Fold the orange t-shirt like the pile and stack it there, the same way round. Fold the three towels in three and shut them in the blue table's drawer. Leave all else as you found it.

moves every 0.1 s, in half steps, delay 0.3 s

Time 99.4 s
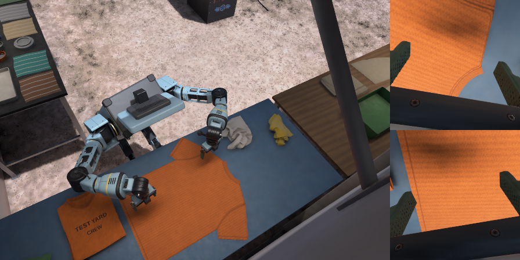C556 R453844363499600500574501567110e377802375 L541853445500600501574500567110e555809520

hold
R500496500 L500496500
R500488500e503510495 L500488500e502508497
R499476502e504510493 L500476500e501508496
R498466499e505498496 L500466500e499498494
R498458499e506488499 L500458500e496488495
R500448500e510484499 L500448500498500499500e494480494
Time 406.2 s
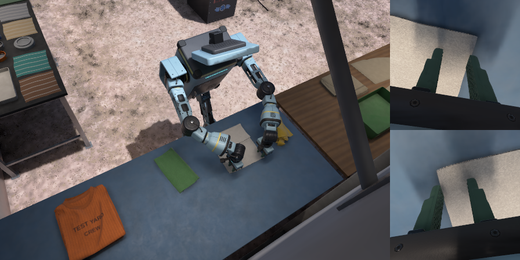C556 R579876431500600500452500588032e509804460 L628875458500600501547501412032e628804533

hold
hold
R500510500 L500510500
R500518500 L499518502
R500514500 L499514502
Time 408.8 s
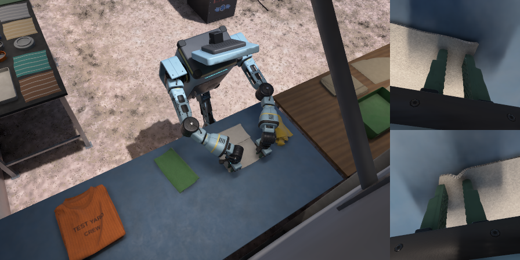C556 R578881432501600500452501588021e509807460 L627881459500600500547500412018e628807533

L498502503500500500497
R497504501500500500497 L499502502
L500502500500500500497
R499504502502500501497
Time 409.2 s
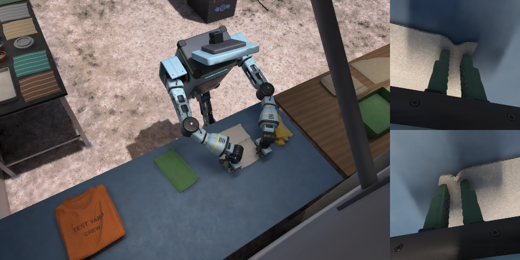C556 R578881433500600500452500588016e508807460 L627881459500600500547500412013e629807534

L500502500500500500497
hold
R498504499500500500494 L500502500500500500495
R498504499500500500494
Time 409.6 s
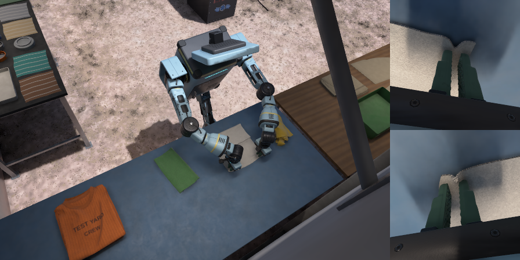C556 R578881433500600500452500588012e508807460 L627881460501600500548500412004e629807534

hold
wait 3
L498486499
L498472499
L501476498
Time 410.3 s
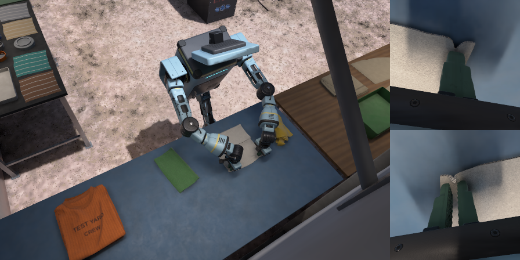C556 R578881433501600500452500588009e508807460 L627881460501600500548500412000e630807534

L500492500
hold
hold
L501502496500500500540
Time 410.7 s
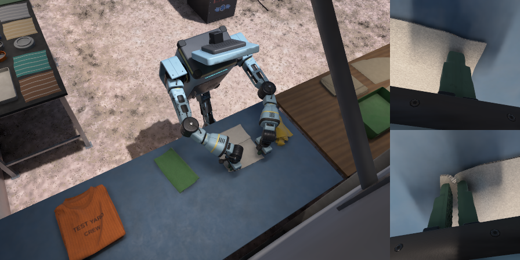C556 R578881433501600500452500588009e508807460 L627877460501600500548500412000e631805535

L500504493
L499504494
hold
hold
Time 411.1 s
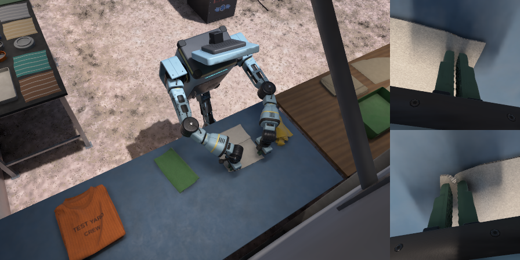C556 R578881433501600500452500588009e508807460 L627877459501600500548500412012e631805534

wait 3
L500504500
L501508498
hold
hold
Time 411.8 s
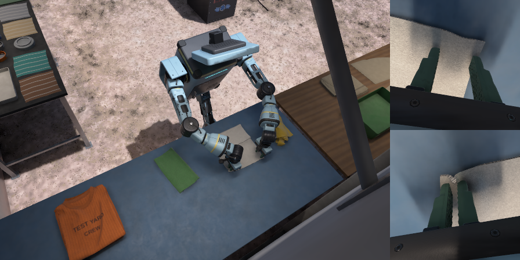C556 R578881433501600500452500588009e508807460 L627878459501600500548500412040e629805534

hold
L500512500
L500522500
L500518500
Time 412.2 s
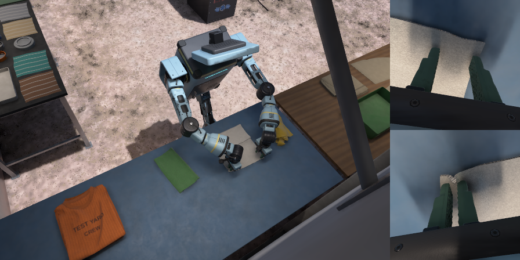C556 R578881433501600500452500588009e508807460 L627879458501600500548500412040e629806534

hold
hold
L499504502500500500497
L499502502500500500496e507494500
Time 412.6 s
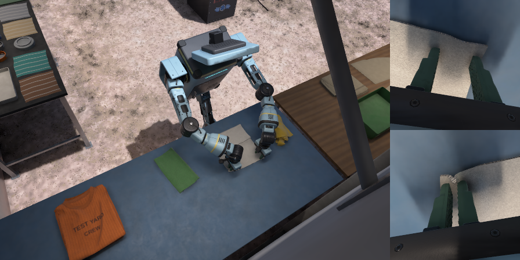C556 R578881433501600500452500588009e508807460 L627881459500600500548500412040e628807533

L499502504500500500497
hold
L499502502502500501497
L498502503
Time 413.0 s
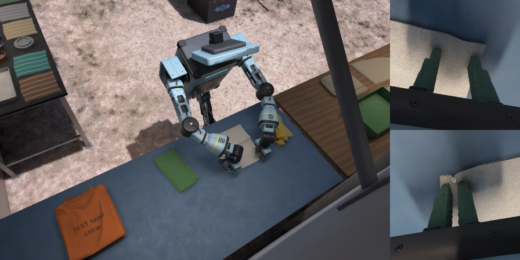C556 R578881433501600500452500588009e508807460 L627881459501600500547500412034e628807533

L498502503500500500497
L498502503
L498502503500500500497
L498502503
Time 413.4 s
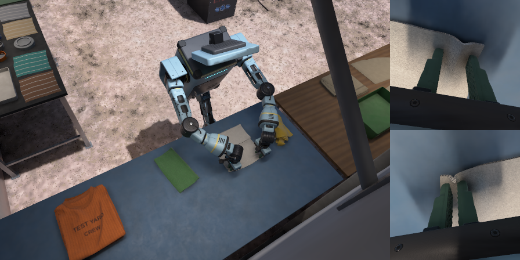C556 R578881433501600500452500588009e508808460 L626881460500600500548500412028e629806534

L498502503500500500497
hold
L499502502500500500497
hold
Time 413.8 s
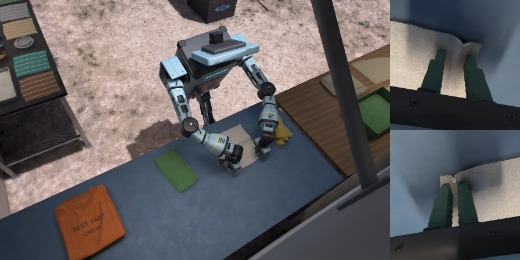C556 R578881433501600500452500588009e508808460 L626881460500600500548500412022e631806535

L500502500500500500497
hold
L501502498500500500492
L501502498500500500492
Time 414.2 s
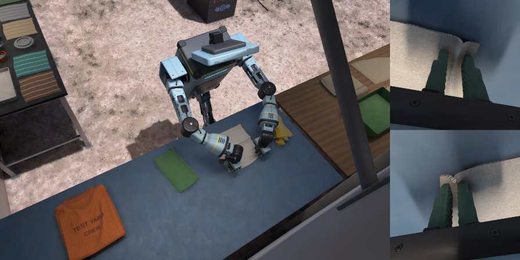C556 R578881433501600500452500588009e508808460 L626881461500600500548500412016e632806535

L500502500500500500495
hold
hold
R498494503 L500492500
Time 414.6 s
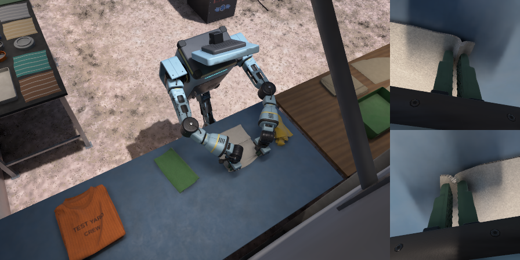C556 R578881433501600500452500588009e508808460 L626881461500600500548500412004e631806535

R497480505 L498478503
R496464509 L495460508
R492454516e479470488 L490450515
R488450521498500499500 L488450521
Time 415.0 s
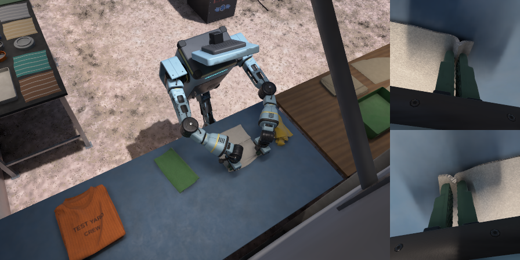C556 R578880433500600500452500588006e507807460 L626880461501600500548500412004e632806535

R488452526497500498500 L488454526497500501500
R486460532496500499500 L484462532496500499500
R484462535496500499500 L481462536495500497500
R479470539495500497500 L481468540495500497500e536474526
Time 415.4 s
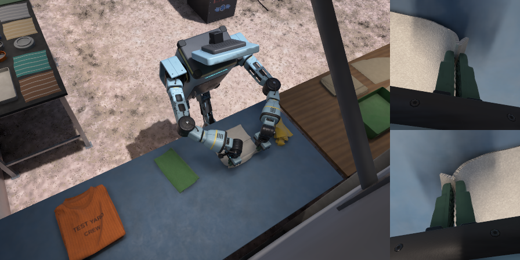C556 R575869438501600499452502588005e501801457 L623869465501600499548499412004e640799540

R478474541493500496500 L480476542493500496500e533476529
R479480543489500495500 L479482543489500495500e534484532
R479484543486500493500 L478484541486500493500e531486533
R478492545484500492500 L479492543484500492500e528490530
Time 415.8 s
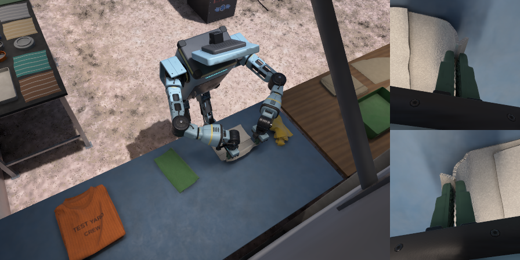C556 R572863445503600495452506588005e495798455 L620862473503600495548494412004e646795545

R479490543484500492500 L477490542482500491500
R476498544484500492500 L476496544482500491500
R477502542482500491500e478498500 L477502542482500491500
R478510541479500491500e483502501 L480510542481500490500
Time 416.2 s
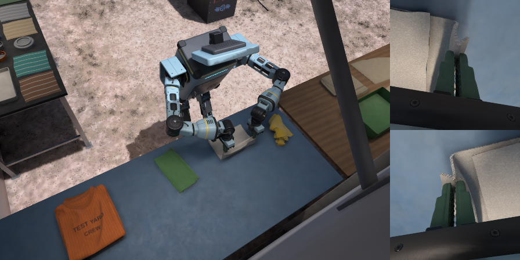C556 R567859454509598483453519586005e486796454 L615859482509598484547481414004e653792552

R478516541479500491500e489512502 L480516542481502490500
R478524541482500491500e493520503 L479522539481502490500
R479524539482500491500 L480524537481500490500
R479526539482500491500 L480526537482500491500
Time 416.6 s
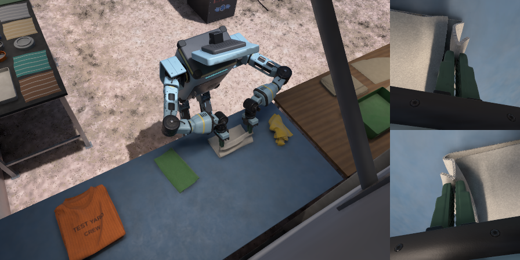C556 R562860464516594470455534582004e481796454 L610860491516594470545466417004e657792557

R482526538481500492500 L480526537482500491500
R483532537483500493500 L481530536484500492500
R482532534486500493500 L482532534486500493500
R485528526489500495500 L487528527488500492500
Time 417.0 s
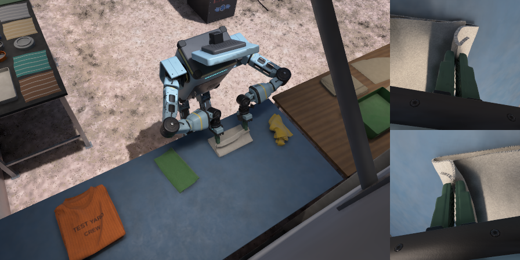C556 R557865472523588458458548577004e480801454 L605865499523588457541452423004e658797560

R491520518493500496500 L490520519492500495500
R496512509497500498500 L495510508e496506495
L499504502498500499500
hold
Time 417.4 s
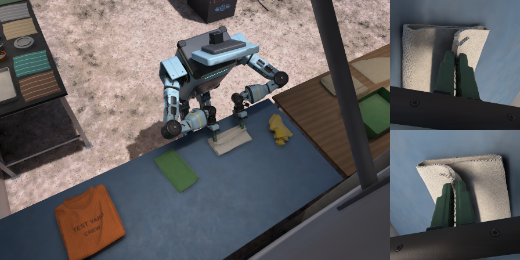C556 R554871479527582449461558572004e482809456 L602871506528581449539442428004e657805560

hold
R499506502 L499506502
R499510502 L500512500
R499508502
hold
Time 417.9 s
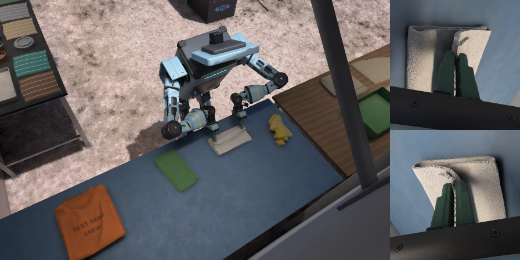C556 R553872480528581449461559571004e483811456 L601872507528581448538441429004e656806559

L500500500
hold
R500500500500500500520 L500500500500500500520
hold
hold
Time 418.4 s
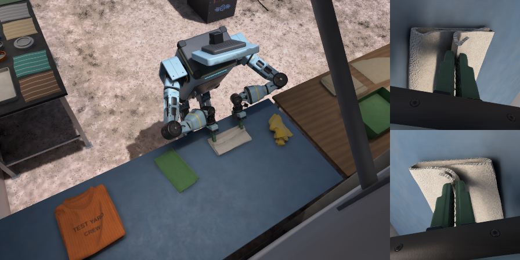C556 R553874480528581449461559571004e483812457 L601874507528581448538441429004e656807559

hold
hold
hold
R492500512502500501500 L493500514502500501500
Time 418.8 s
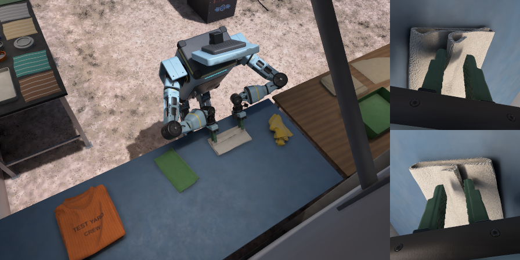C556 R553874480528581449461558571024e483812457 L601874507528581448538441429024e656807559

R484498528505500503500 L484498528507500504500
R478492545514500507500e503496499 L477490542514500507500
R474480555522500510500e502486497 L473480552521500512500
R476464544527500513500 L477466550526500515500
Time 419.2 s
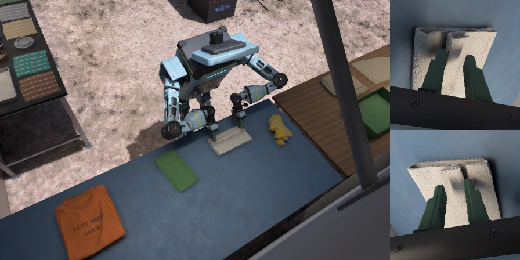C556 R552874482527582449461558572024e483812457 L600874509527582449539442428024e656807559

R479454529530500517500 L485454541529500514500
R485444516529500514500 L493444529529500514500
R487438508526500512500 L497438522527500513500
R492434502519500510500 L503436514519500510500
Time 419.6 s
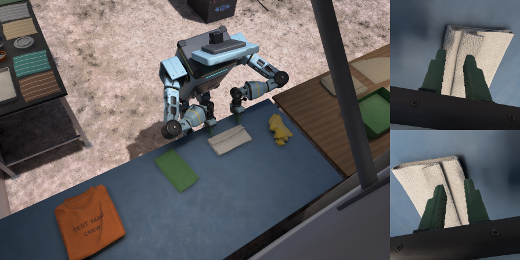C556 R547868491520591464457541580024e483809456 L595868519519591463543459420024e657804560

R495432497513500506500 L509434508513500506500e511448512
R498434492509500504500 L514434504509500504500
R500436488507500504500 L514434500507500504500
R503436485507500504500 L517436497507500504500
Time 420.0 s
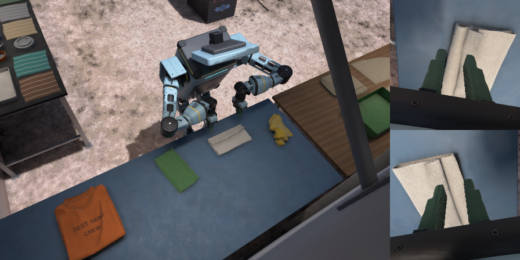C556 R544854493512597479454524585024e479800454 L595854523511597479546476414024e660795563

R505436482507500504500 L520438494508500503500
R507438478509500504500 L523440491508500503500
R508440477509500504500e493462500 L526440486508500503500
R510442473507500504500 L530442484508500503500
